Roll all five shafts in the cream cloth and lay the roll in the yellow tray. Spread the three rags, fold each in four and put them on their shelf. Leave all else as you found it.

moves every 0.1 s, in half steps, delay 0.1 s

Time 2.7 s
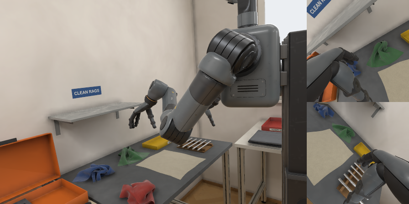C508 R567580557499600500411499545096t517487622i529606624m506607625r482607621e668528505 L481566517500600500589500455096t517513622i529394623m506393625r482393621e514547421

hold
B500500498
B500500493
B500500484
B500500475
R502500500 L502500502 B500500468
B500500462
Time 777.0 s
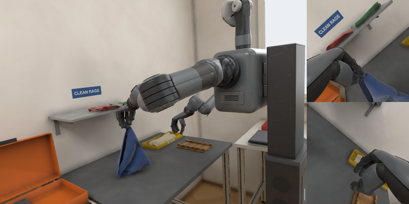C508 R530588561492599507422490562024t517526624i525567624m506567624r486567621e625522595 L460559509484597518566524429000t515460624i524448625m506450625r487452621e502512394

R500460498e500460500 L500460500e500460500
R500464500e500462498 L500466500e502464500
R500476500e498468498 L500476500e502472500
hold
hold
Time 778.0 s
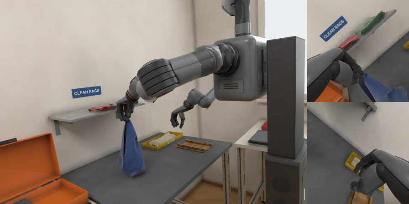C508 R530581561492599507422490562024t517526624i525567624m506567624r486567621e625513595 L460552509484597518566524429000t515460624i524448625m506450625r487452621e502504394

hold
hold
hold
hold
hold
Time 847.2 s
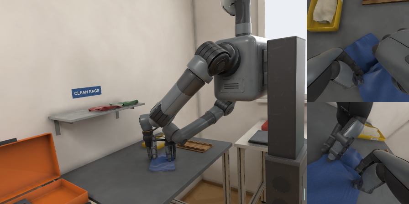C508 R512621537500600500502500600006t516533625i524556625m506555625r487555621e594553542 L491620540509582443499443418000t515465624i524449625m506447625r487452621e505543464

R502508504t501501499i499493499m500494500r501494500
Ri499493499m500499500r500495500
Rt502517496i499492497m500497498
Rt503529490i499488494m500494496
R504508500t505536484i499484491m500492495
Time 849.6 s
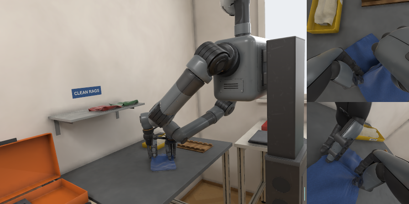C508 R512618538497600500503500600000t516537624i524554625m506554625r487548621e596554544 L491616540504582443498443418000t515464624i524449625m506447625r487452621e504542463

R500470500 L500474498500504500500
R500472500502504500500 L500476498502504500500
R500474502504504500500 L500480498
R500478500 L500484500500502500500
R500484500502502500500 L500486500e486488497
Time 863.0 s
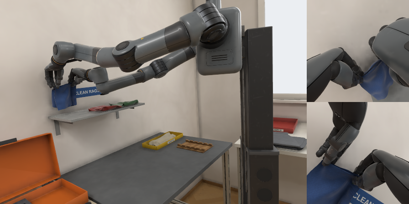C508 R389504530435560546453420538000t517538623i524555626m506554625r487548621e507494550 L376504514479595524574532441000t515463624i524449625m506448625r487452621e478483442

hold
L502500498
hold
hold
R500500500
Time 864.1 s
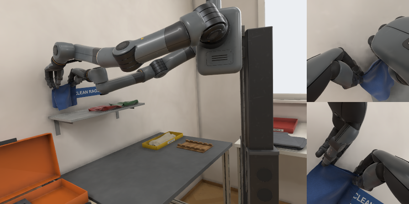C508 R389504530435560546453420538000t517538623i524555626m506554625r487548621e507494550 L376505514478595524574532441000t515463624i524449625m506448625r487452621e479484441

R504530496 L504530496
R508532494502500502500 L508532492502500502500
R515528487 L517528487
R523520481502500502500e506510504 L523518481502500502500
R527516479 L527514477502500502500
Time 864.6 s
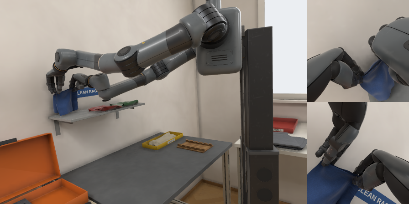C508 R391512528434558547455419536000t517538623i524555626m506554625r487548621e508497549 L378512512477594525574534441000t515463624i524449625m506448625r487452621e481491436

R527514479502500502500 L527514477502500502500
R527516479 L525516481
R525518481502500502500 L525518481502500502500
R523520481 L525520481
R523520481502500502500 L525520481
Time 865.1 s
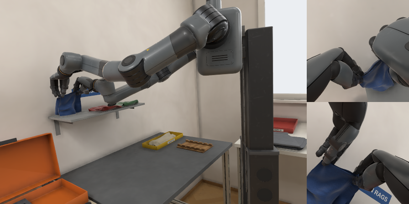C508 R398517523432556548456417535000t517538623i524555626m506554625r487548621e511501549 L385517507475593527573537442000t515463624i524449625m506448625r487452621e486500426

R523518481 L523520481502500502500
R523518483 L521518483
R519516487500500502500 L519514487
R512512491 L514510491
R506506494502500500500 L506508496
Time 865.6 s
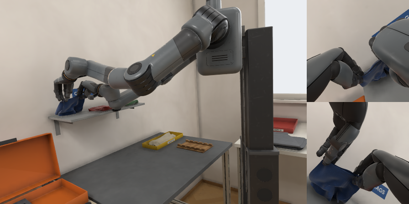C508 R404521518431555548458416534000t517538623i524555626m506554625r487548621e513504548 L391521502474592527573538442000t515463624i524449625m506448625r487452621e490505421

R502502498
R500500500500500500500 L500502500
hold
R502500500
R504502498 L504502496
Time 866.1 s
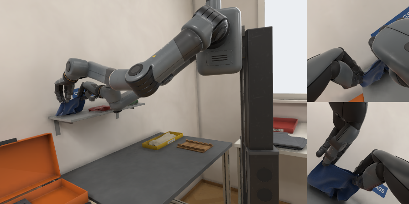C508 R404522518431554548458416534000t517538623i524555626m506554625r487548621e513504548 L391522502474592527572538442000t515463624i524449625m506448625r487452621e491505420

R506504496 L508504494502500502500
R508504494 L508504494
R508504494 L508504494
R508504494 L508506492
R508504494 L508506492
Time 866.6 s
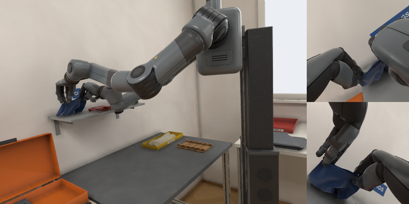C508 R406523516431554548458416534000t517538623i524555626m506554625r487548621e513505548 L393524500473592528572539443000t515463624i524449625m506448625r487452621e493507418

R508504494 L508504494
R508506494 L508504494
R508506494502500502500 L508506492
R508504494 L508506492
R508504494 L508504494502502502500
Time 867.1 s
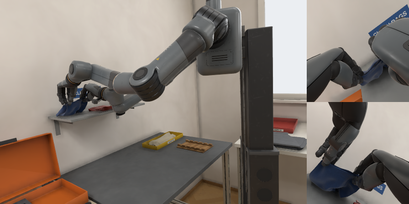C508 R408524515431553549458415533000t517538623i524555626m506554625r487548621e514507547 L395525498473592528572539443000t515463624i524449625m506448625r487452621e495508416

R508506494 L508504494
R508506494 L508506494
R508504494 L508506494
R508504494 L508506494
R506506496 L506506492
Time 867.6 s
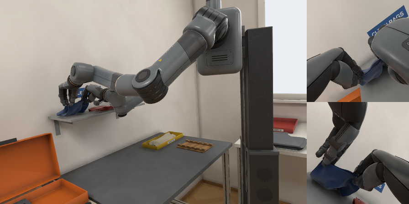C508 R411526513431553549458415533000t517538623i524555626m506554625r487548621e515508547 L398527497472592529571540442000t515463624i524449625m506448625r487452621e497510414

R506506494 L506506494
R508506494 L508506494e507500488
R508506494 L508508494500500502500
R506508494500500502500 L506508494
R506508496 L506508496502500500500
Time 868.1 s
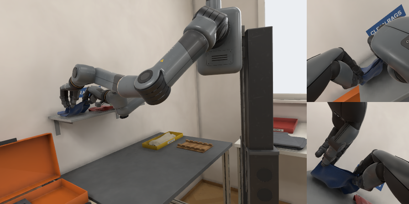C508 R412528512431553549459415533000t517538623i524555626m506554625r487548621e516508546 L399529495472591529571540442000t515463624i524449625m506448625r487452621e499511412

R506508496 L506508496
R506508496 L506508496
R506508496502500500500 L506508494
R506506496 L506510494
R506506496 L506510494500500502500
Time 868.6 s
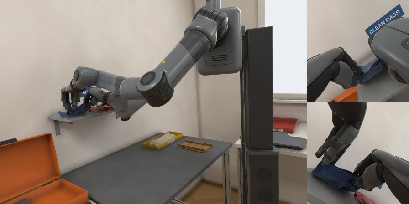C508 R414530511431552549459415533000t517538623i524555626m506554625r487548621e516509545 L401531494472591530571541443000t515463624i524449625m506448625r487452621e501512410

R506508496 L506508496
R506508496 L506508496
R506508496500500502500 L506508494
R506508496 L504508494502500500500
R506508496 L504508496502500502500
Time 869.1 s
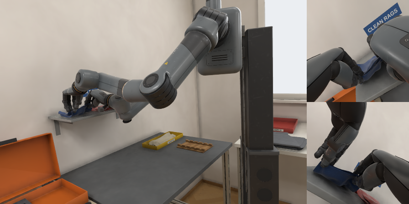C508 R415532509430552549460414533000t517538623i524555626m506554625r487548621e517510544 L402533493471591530571542443000t515463624i524449625m506448625r487452621e503514409

R506508494502500500500 L506510496
R506508496 L506510496502500502500
R506508496 L504510496
R504508496500500502500 L504510496502500502500
R504510496502500502500 L504510496502500502500
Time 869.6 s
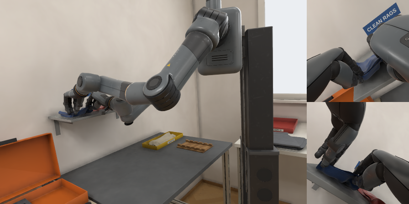C508 R417535508430551550461414532000t517538623i524555626m506554625r487548621e518511543 L404536492469590532570544444000t515463624i524449625m506448625r487452621e505515408

R506510498502500502500e498498498 L504510496502500504500
R504504498
hold
R500500500
hold
Lm500510495
R500498500t503521491i499486494m500494496r500504500 Lt505476490i499511495m500505497r500496500
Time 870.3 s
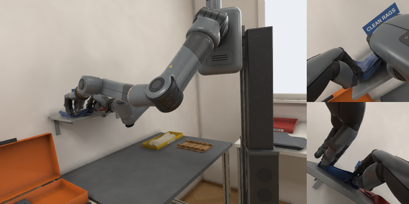C508 R417536508429550550461413531000t517538623i524555626m506554625r487548621e518511542 L404537491467589532569546444000t515463624i524449625m506448625r487452621e507516408

R500496500t501504497i500501498m500504498r499513501 L500498500t503494497i500497499m500495499r499487501
R502494500t500492500i501509499m500510499r499515500 Lt502507500i501488500m500489500r499485500
R502494498t500489501i501510499m500510500 L502496500t502510500i501489499m500488500
R504494496t500488502i501509500m500508501r499506499 L504492498t501511501i501488500m500491501r499494499
R508494494t500495500i500503500m500503500 L504488496t500505500i501495500m500496500
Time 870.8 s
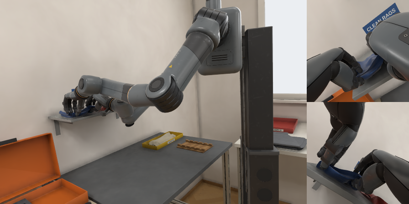C508 R418534507429550550461413531020t517529624i525565624m506565625r486564621e518511543 L404536491467589532569546444018t517470623i525436624m506435625r486436621e507516407

R514490493t500499500r500502500 L506482494t500501500
R516486489t500501500m500499500 L508476492m500501500
R510488492 L506484494
hold
L500500500
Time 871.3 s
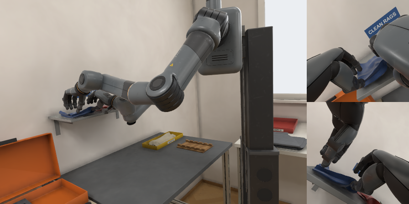C508 R421532505429550550461413531020t517528624i525565624m506565625r486565621e518511544 L406533490467589532569546444020t517472623i525435625m506435625r486435621e507515405

hold
hold
R502500500
hold
L500498502
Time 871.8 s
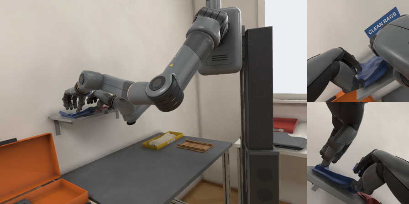C508 R421532506429550550461413531020t517528624i525565624m506565625r486565621e518511544 L406533490467589532569546444020t517472623i525435625m506435625r486435621e507515405

hold
hold
hold
hold
R516488499498500498500 L502494496500500498500
R532478497494500492500 L502486494498500496500
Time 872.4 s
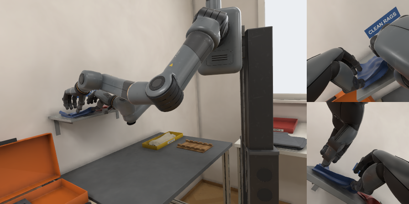C508 R421532506429550550461414532020t517528624i525565624m506565625r486565621e518512545 L406532490468589532569546444020t517472623i525435625m506435625r486435621e507515405

R542472506491500486500 L502476494496500496500
R547468518487500481500 L502470492494498496500
R545466530485500479500 L502468492492498492500
R539470536485500477500e516504551 L498470490490500490500
R534472537487500477500 L496474492488500490500
